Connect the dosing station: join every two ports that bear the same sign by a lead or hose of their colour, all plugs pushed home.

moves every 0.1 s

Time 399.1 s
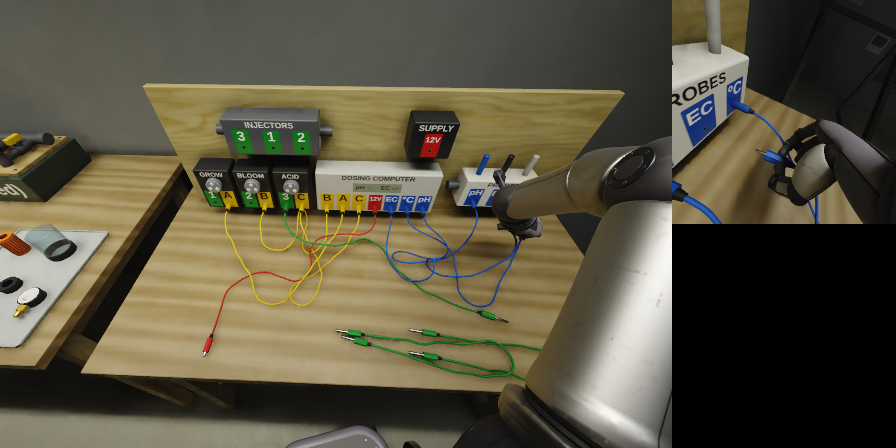C548 R608629361502590544598507483002t512527591i516546592m505538552r492537546e570537292 E488548

hold
hold
hold
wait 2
R500500511500501500500
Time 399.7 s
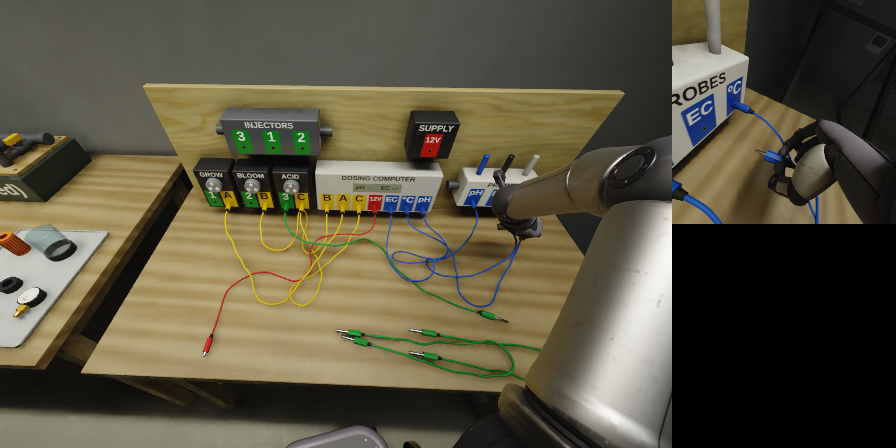C548 R608629361502590544598507483002t512527591i516546592m505538552r492537546e570537292 E488548

R500502522501501500500
R501503531502502500500
R500503532t502513494i502487491m500500501
R500502529502501499500t503515492i503485489
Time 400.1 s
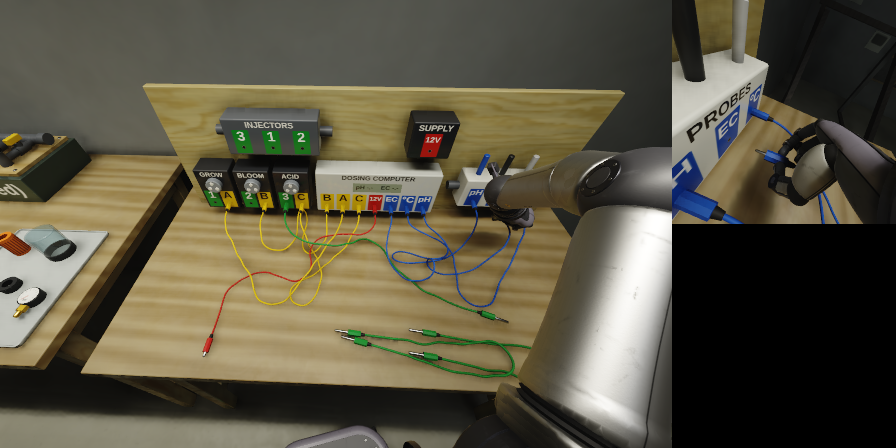C548 R608630371502589545598507481002t512527591i516546592m505538552r492537546e570543296 E488548

R500501524t503517490i503484487
R500501515t504519488i504482485
Rt504519490i504483486
R499499502t503514493i503486490m500500499
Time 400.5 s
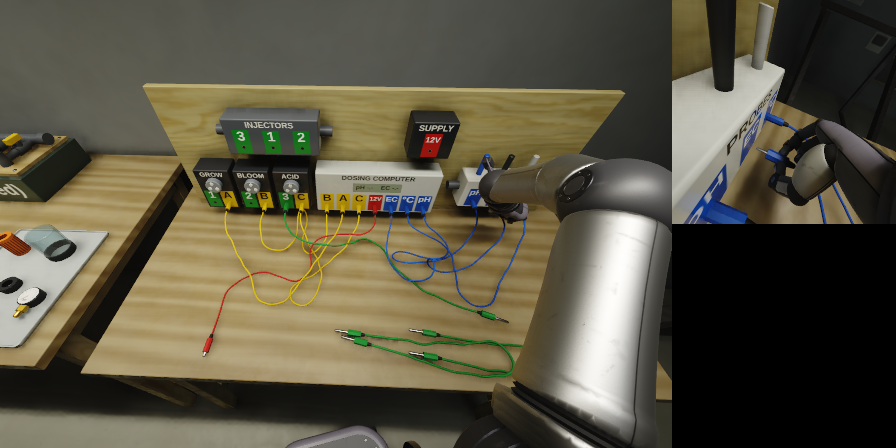C548 R608631376503589546598506481001t512528590i516546592m505538553r492537546e570548299 E488548

Rt503511495i503488492
hold
hold
hold
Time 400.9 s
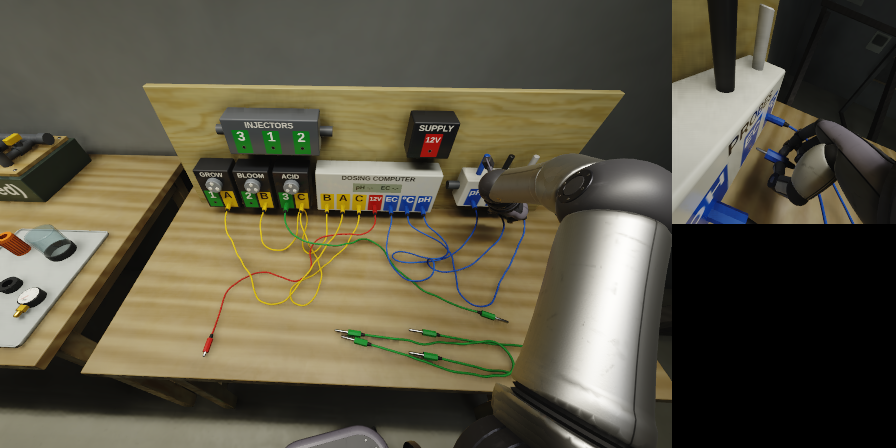C548 R608631376503589546598507481002t512527591i516546592m505538552r492537546e570549299 E488548

R500499501497499501500
R500499503493498502500
R500499505
R499499506
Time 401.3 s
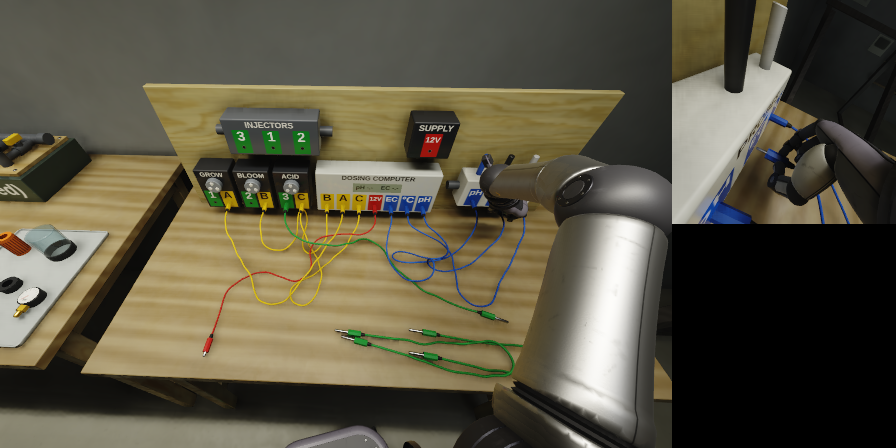C548 R608631378501591541598507482002t513527591i516546592m505538552r492537546e571551300 E488548

R499498506499500500500
R499499504
R500498503
R500499501
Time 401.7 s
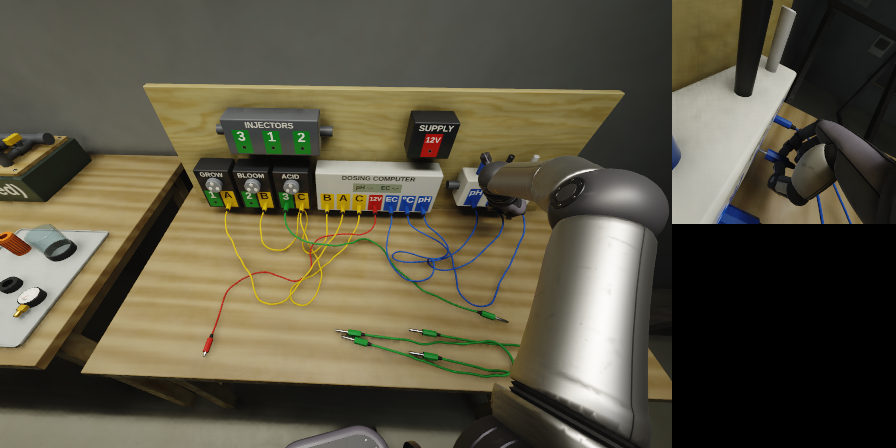C548 R609631379501591540598507482002t512527591i516546592m505538552r492537546e570553301 E488548

hold
Rt503514493i503487490m500500501
Rt502512495i502489492
hold
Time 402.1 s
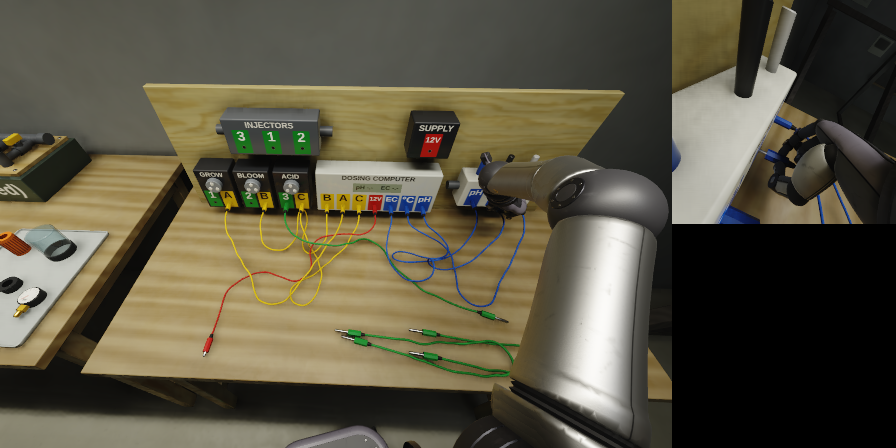C548 R609631379501591541598507482002t512527591i516546592m505538553r492537546e570553301 E488548

R499499501503500499500
R497499504510501498500t503514493i502487491
R496499506513501497500t504516492i502485489
R494499507512500498500t505518490i503483487
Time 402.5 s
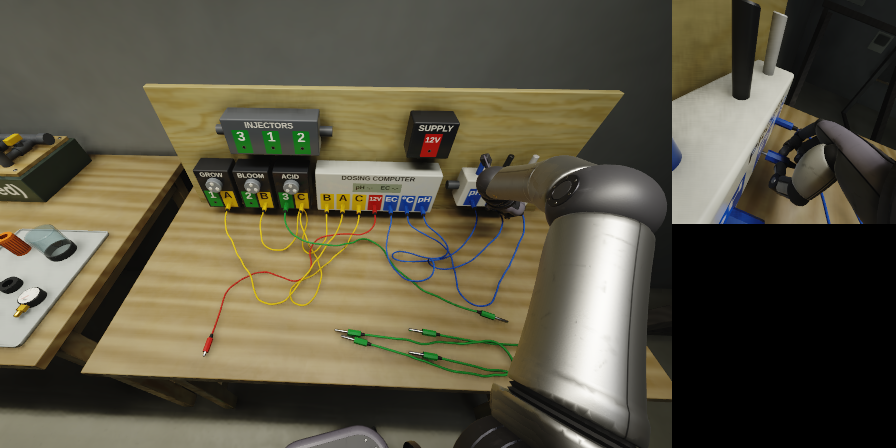C548 R608631381503587549598506482002t511528591i516546592m505538553r492537546e569551301 E488548

R495500508508500499500t505520488i504481484
R494499509t505522486i505480482
R494498511i505479482
R495497513t506522486
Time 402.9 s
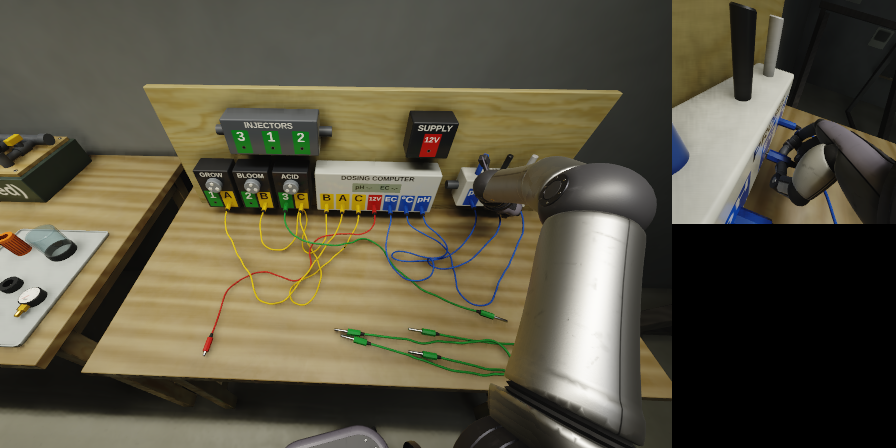C548 R608631383504584553598507481001t511529590i516547592m505538553r492537546e567552303 E488548

R497497512
R497498510
R497499508
R496501508
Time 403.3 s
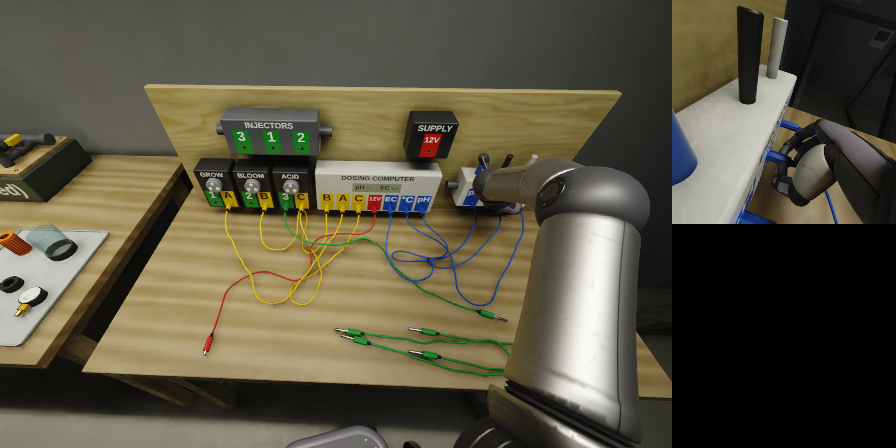C548 R608631384504584553598507481001t510529590i515547592m505538553r492537546e568553304 E488548

R495501508
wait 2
R496500506
R497500503t506517490i504483488
R498499500t502506498i501493497
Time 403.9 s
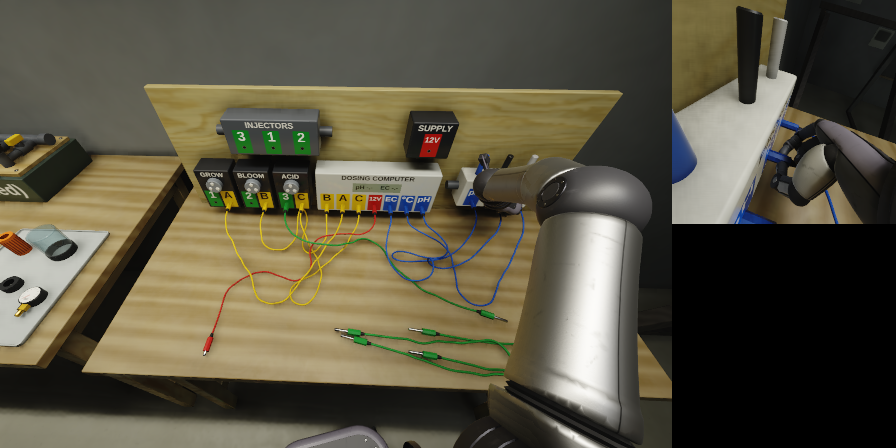C548 R608631384504584554598507482001t510529590i515547592m505538553r492537546e567553303 E488548

R499499498t500499500i500501500
R499499498t500498500i500502500
R499498498t500496500i500502500
R499491493t500495500i500503500
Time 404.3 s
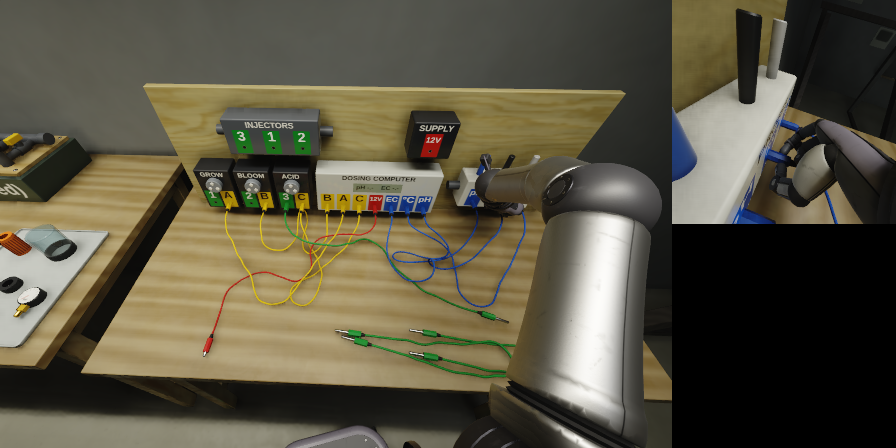C548 R608630382504584554598507482005t510526590i515550592m505538553r492537546e568551301 E488548

R499482485501500499500t501496500i499505499m500499503r500499503
R498477472502500499500t502496501i499508499m500500505r500499504e498466483
R498477459503500499500t503498501i499505500m500500505r500499504
R497478445505501499500m500500505r500499505
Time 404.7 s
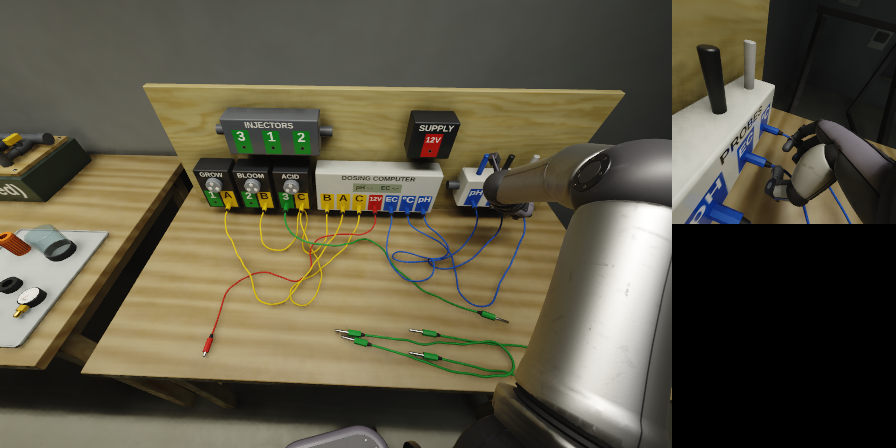C548 R608624373504583556598507483013t512522591i514557592m505537558r492535550e568542297 E488548

R497479436506501499500t502499500m500499504r500499504
R497482437506501499500m500499503r500499504
R497485445m500500502
R497491465503500500500
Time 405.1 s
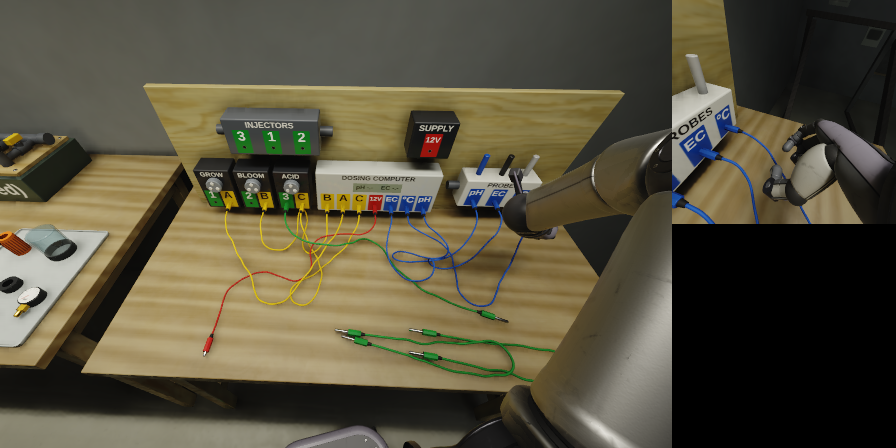C548 R607618354506579561598507482013t514521590i514557592m505536562r492534555e566527286 E488548

R498495483
hold
hold
hold
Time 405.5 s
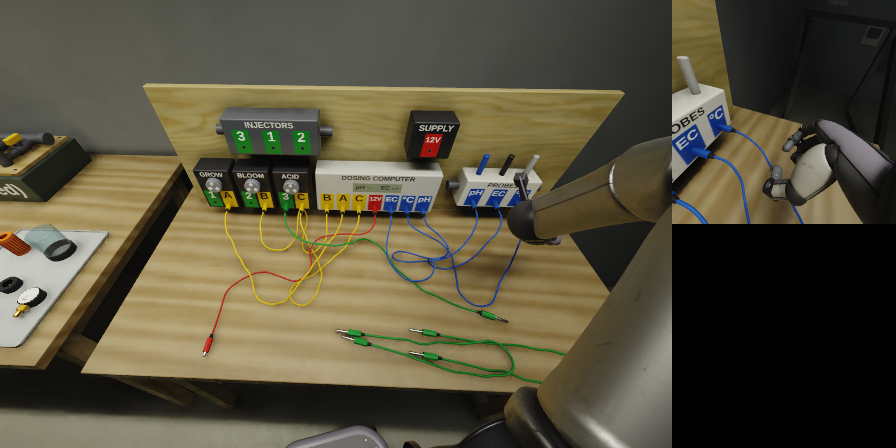C548 R607617351505578562598507482013t514521590i514557592m505537562r492534555e567525282 E488548

hold
B501502500
B502508500
B505517500
B507527500
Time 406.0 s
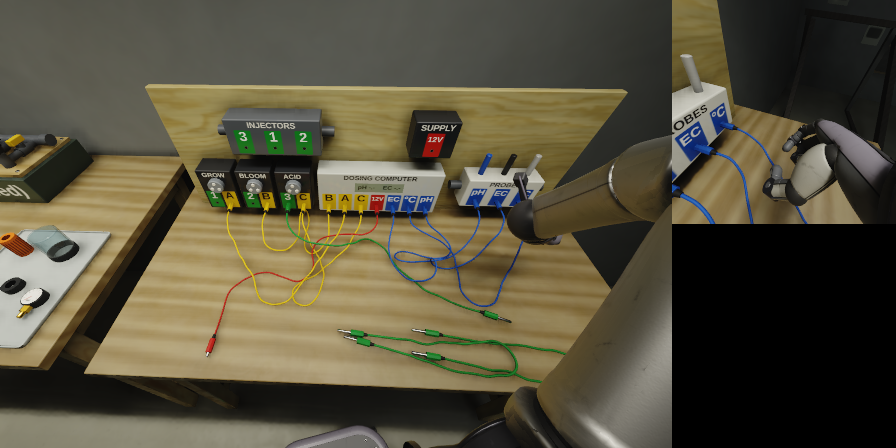C548 R606617351505578562598507483013t514521590i514557592m505537562r492534555e565525282 E488548

B510536500
B512544500
B515551500
B516557500
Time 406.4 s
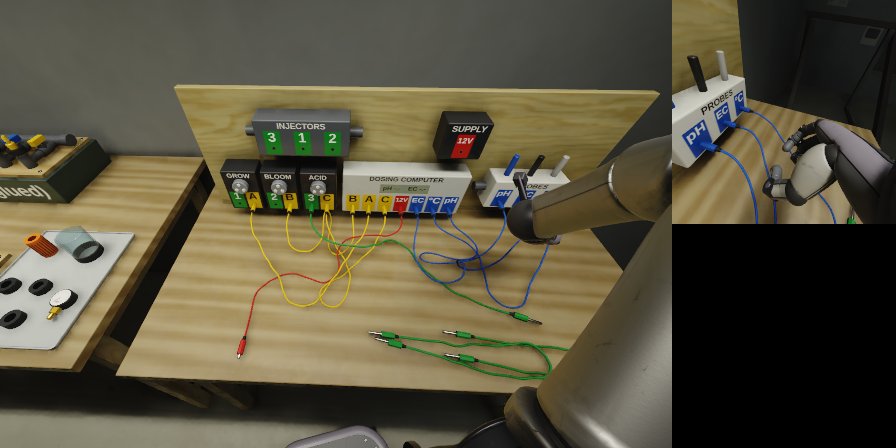C548 R607617351505578562598507483013t514521590i514557592m505537562r492534555e566525282 E488548

B517562500
B518565501
B519568501
B520569500
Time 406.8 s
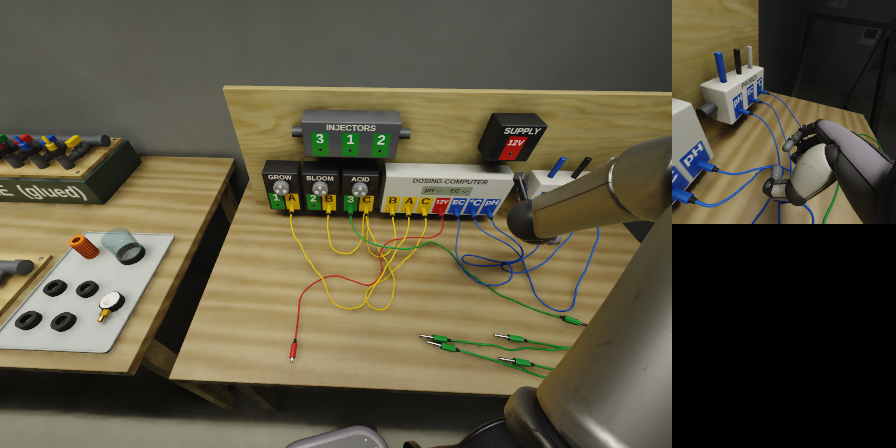C548 R607617351505578562598507483013t514521590i514557592m505537562r492534555e566525282 E488548

B520569500
B519567500
B518565500
B517561500
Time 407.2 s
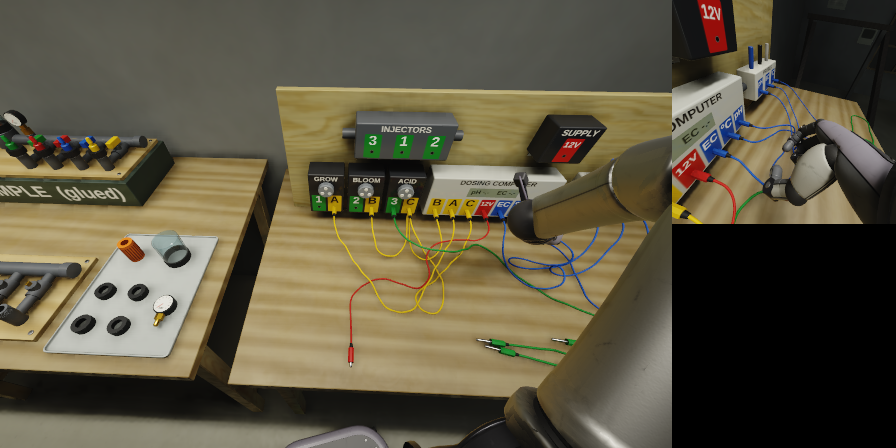C548 R607617351506578562598507482013t514521590i514557592m505537562r492534555e567525282 E488548

B516556500
B514549500
R500500499 B512542500
B509534501
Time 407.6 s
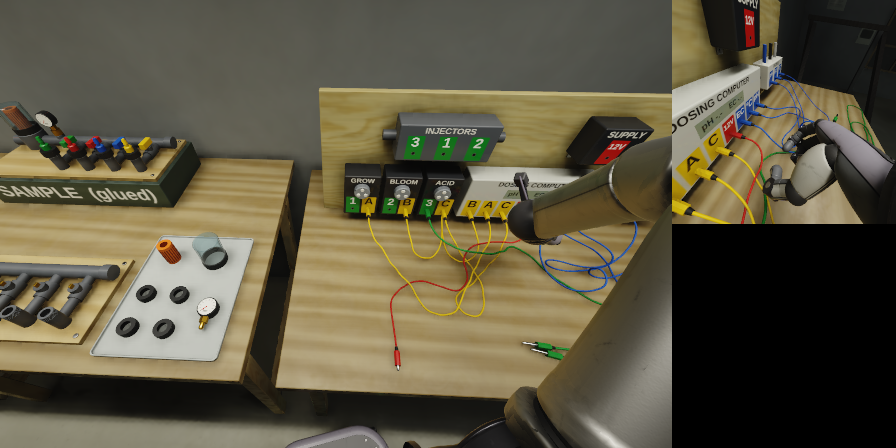C548 R607617351506578562598507482013t514521590i514557592m505537562r492534555e568525282 E488548

B507526500
B505517500
hold
hold
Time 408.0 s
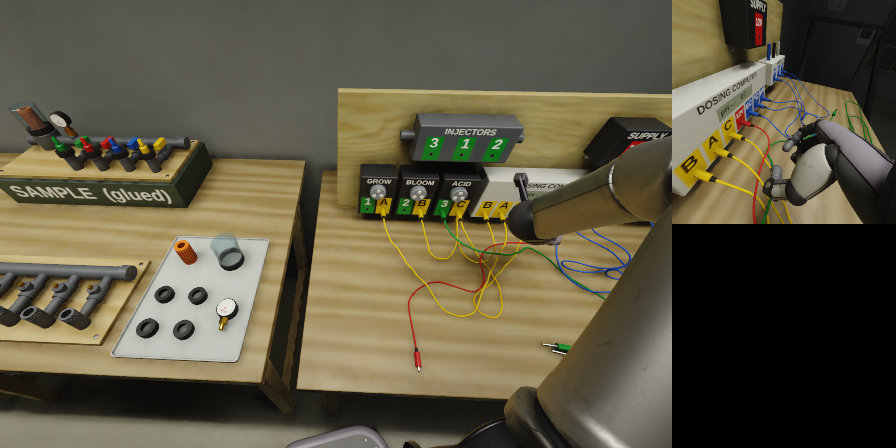C548 R607617351506578562598507482013t514521590i514557592m505537562r492534555e568525282 E488548

hold
hold
hold
hold
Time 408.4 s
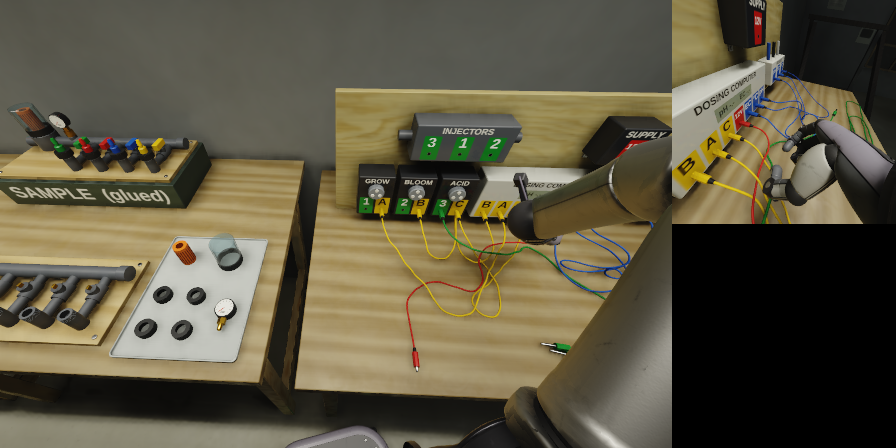C548 R607617351505578562598507482013t514521590i514557592m505537562r492534555e567525282 E488548

hold
hold
R503501490505501493500t500499500i500501499
R507502478510500485500
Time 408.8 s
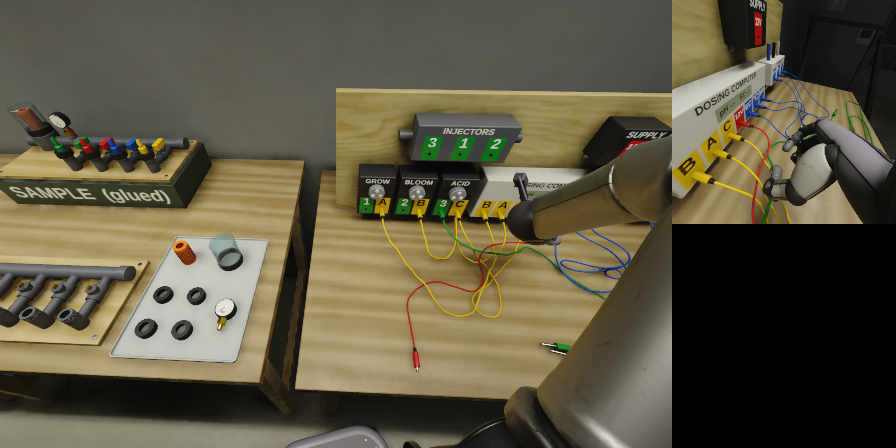C548 R607617351507578563598506482013t514521590i514558592m505537562r492534555e567525282 E488548

R513504462516497477500e525512493
R517505450521491474500e527517496
R519505441521482479500e522516500
R521505435517473486500e515517506
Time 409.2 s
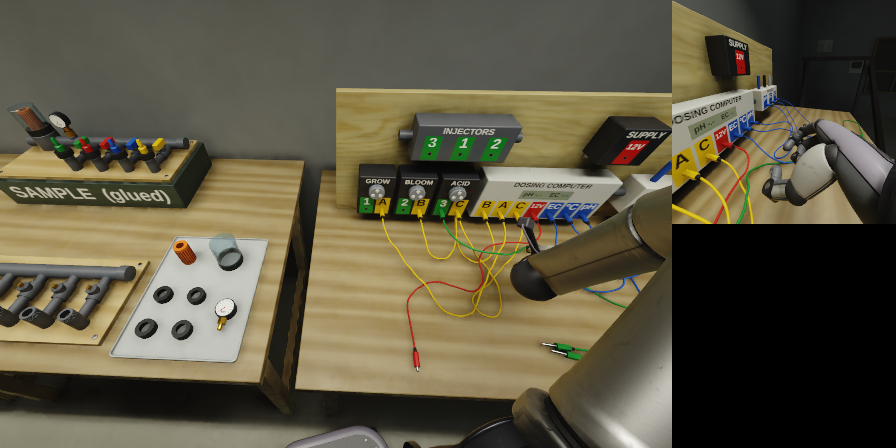C548 R614618336521559578598481488014t514521590i514558591m505537562r492534555e575529280 E488548

R523505434510466495500e513519509
R524507435502462501500e518522505
R524508440495460505500e524525499
R524510446489460506500
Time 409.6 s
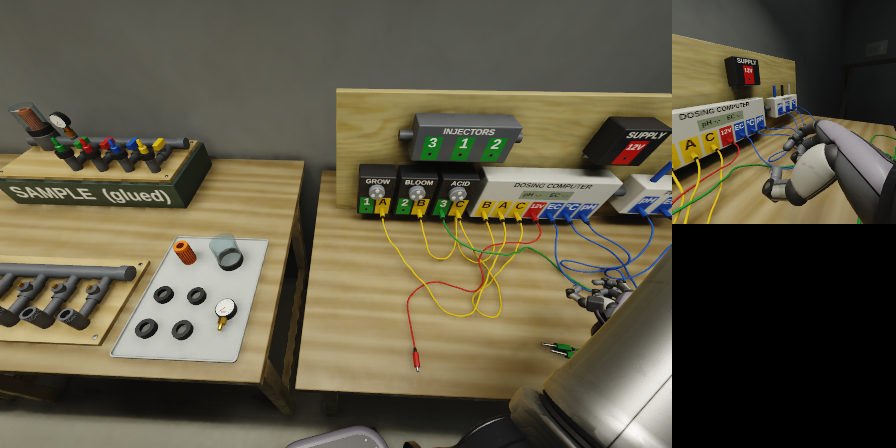C548 R621620318494552585595477521014t514520590i514558591m505537562r492534555e581536282 E488548

R523511452486460504500
R523512459484460502500
R522513464483461499500e528534490
R522515469483461496500e526534487
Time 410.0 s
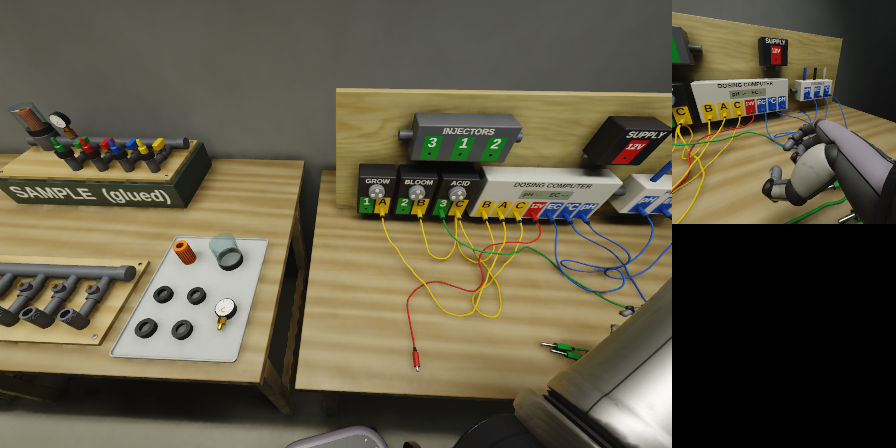C548 R629624300453565560572489569014t514520590i514558591m505537562r492534555e590547280 E488548

R521517473484462493500e524533485
R519520477486463491500
R511526484489470492500
R501532492493480494500
